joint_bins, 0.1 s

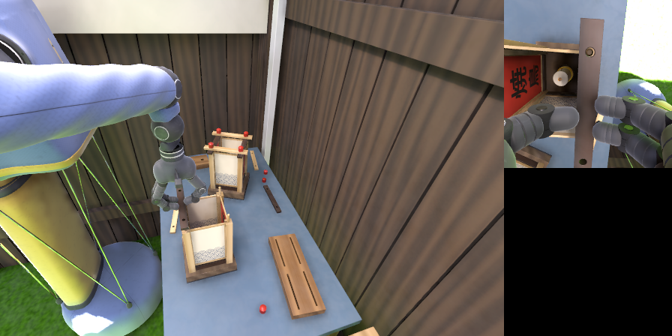R joints 119 65 -125 138 -76 1 -26, 502 -369 1070, 0 0 -100, -100 -10 0, 14, tips 0 -21 159, 15 16 160, -15 16 161. Torso joints 821. Base. Camera 574 -945 1626, 19 78 -60, 98 -21 5

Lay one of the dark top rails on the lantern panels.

127 128 128 128 128 127 128 0 128 128 128 128 128 128 128 128 128 128 128 128 128
